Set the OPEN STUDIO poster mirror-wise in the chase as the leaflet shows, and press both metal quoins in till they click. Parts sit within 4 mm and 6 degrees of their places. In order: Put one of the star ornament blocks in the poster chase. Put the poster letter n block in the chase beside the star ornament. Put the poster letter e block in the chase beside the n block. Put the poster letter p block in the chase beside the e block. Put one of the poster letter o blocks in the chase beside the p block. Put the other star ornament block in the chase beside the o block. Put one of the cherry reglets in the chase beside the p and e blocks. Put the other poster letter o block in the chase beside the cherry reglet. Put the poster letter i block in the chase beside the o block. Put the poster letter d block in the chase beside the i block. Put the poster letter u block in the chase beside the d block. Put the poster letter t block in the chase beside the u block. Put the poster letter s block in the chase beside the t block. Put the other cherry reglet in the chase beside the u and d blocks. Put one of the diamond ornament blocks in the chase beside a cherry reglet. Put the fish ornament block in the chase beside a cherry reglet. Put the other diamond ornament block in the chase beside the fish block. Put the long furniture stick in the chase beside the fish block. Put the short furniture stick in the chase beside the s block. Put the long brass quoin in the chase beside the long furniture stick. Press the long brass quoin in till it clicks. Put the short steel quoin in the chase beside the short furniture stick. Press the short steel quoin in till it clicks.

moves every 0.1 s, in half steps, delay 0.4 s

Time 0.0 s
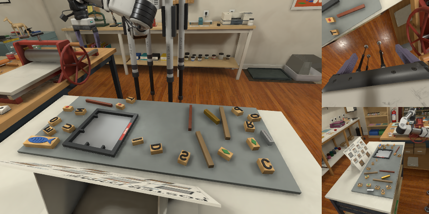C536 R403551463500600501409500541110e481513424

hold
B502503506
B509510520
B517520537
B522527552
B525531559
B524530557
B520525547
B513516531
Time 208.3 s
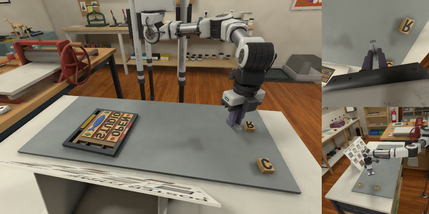C536 R550593346500600500595500532015e563530435

R370500497500470500500
R373500496500470500500
R370498497499470502500
R370498497499470502500
R370500497500468500500
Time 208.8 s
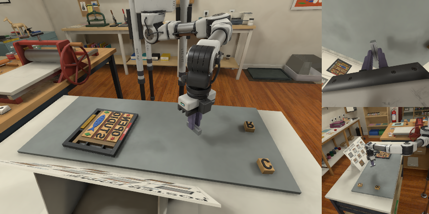C536 R519593346499600501584500555015e557528427

R371500495500468500500
R370498497500470500500
R372498498499470502500
R372500498499470502500e415508454
R372506498500470500500
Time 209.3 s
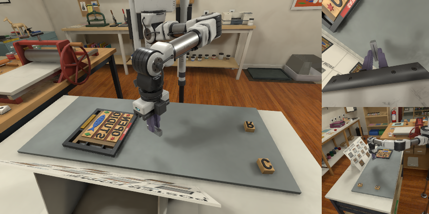C536 R485593345499600501565500576015e543526414

R375514497500470500500
R394526498499474502500
R419538499497480501500
R451538498498488499500
R471530497500494500500
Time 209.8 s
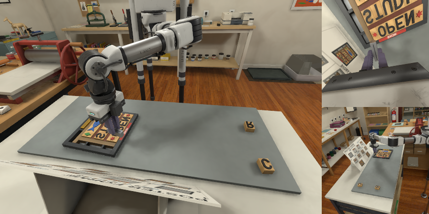C536 R451593344499600502541499591015e520527401

R487518499
R496510500
hold
hold
hold
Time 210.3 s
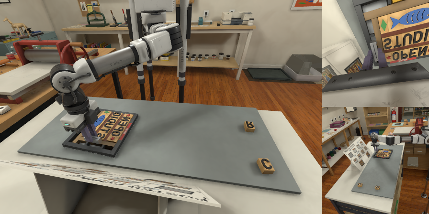C536 R431602344499600501526499597015e504532396

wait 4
R501504503498498493500
R501510503496498488500
R500510500497500490500
R500510500
hold
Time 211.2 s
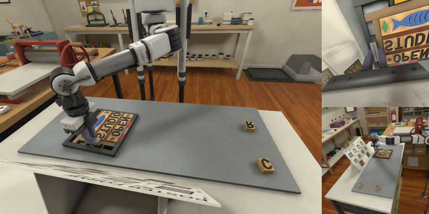C536 R431603344500600501526499597015e503532396

R497502501
R497500501500500504500
R500504500502500507500
R503510499503500510500
R502514501502500507500
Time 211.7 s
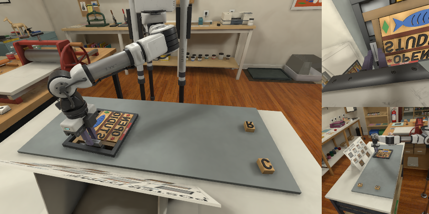C536 R431606344505600500526499597015e501532396

R502514501500500504500
R500512500
R500508500
hold
hold
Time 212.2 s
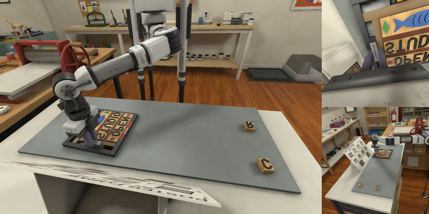C536 R431607344500600501526499597015e504534396

hold
R500500500500500500510
R500500500500500500508
hold
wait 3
R500494500
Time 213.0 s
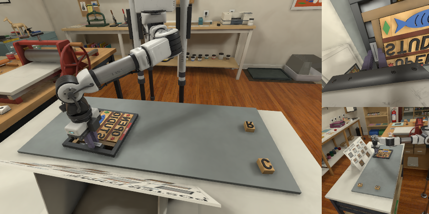C536 R431609344499600501526499597015e504535396

R500486500
R499484491
R494492476
R492502476
R494510487
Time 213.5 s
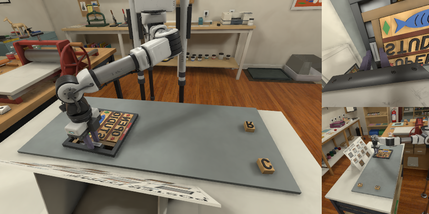C536 R431609344499600501526499597023e504535396

R499512497
R501514498
R503518499
R503524499
R503528499
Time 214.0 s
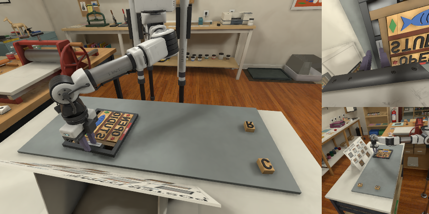C536 R430608340499600501526499597023e501535395

hold
R503522499
R503510499
R502500501
R502492501
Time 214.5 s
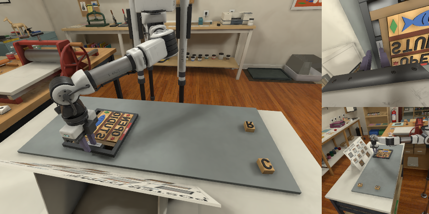C536 R430608340499600501526499597023e500536395

R503490508
R507494522
R508502524
R505510515
R501512503
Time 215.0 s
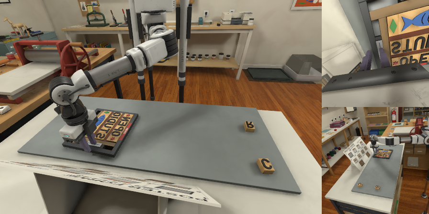C536 R430608340499600501526499597023e501535395

R498510499
R498506499
hold
hold
hold
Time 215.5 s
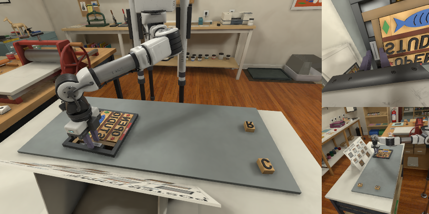C536 R431609344499600501526499597023e504535396

R500500500500500500490
hold
hold
hold
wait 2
R500498500
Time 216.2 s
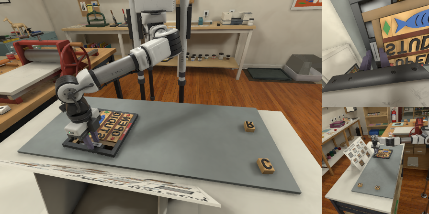C536 R431609344499600501526499597016e504535396

R500496500
hold
hold
R500496500500500500507
R500498500
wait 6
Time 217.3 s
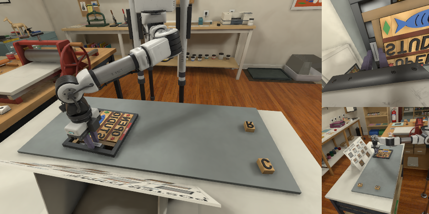C536 R431609344499600501526499597023e504535396

R500486500
R500470500
R500450500
R499436502
R500412500
R499398502
R500400500
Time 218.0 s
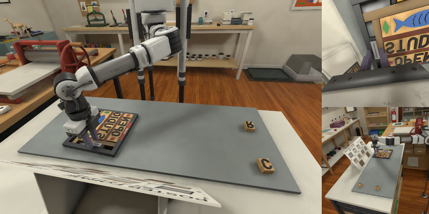C536 R431606344499600501526499597023e504533396

R499418502
R500442500
R500462500
R500478500
hold
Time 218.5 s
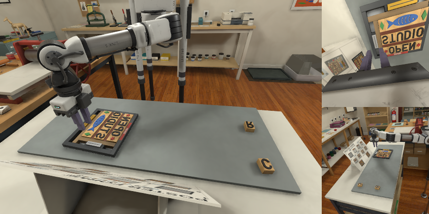C536 R431584344499600501526500597023e504522398

R500498500
hold
hold
R500500500500500500540
R500500500500500500540
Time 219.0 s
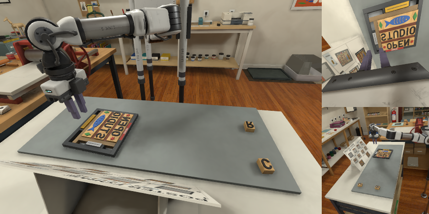C536 R431574344499600501526499597023e504517399

R500500500500500500540
R500500500500500500540
R500500500500500500540
R500500500500500500540
R500500500500500500540
R500500500500500500532
hold
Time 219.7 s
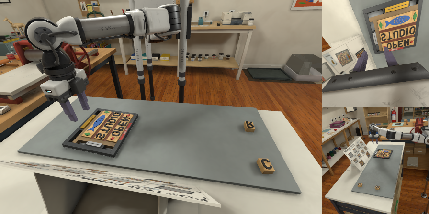C536 R431574344499600501526499597054e504517399

hold
hold
hold
hold
hold
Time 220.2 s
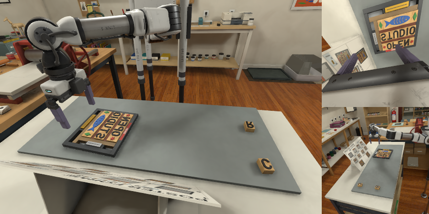C536 R431574344499600501526499597110e504517399

hold
hold
hold
hold
hold
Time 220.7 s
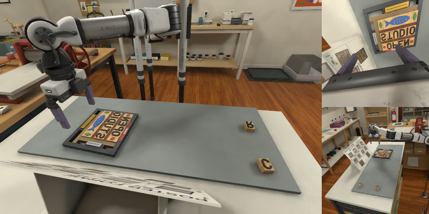C536 R431574344499600501526499597110e504517399

hold
hold
hold
hold
hold
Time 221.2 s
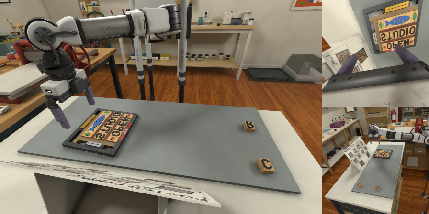C536 R431574344499600501526499597110e504517399

done
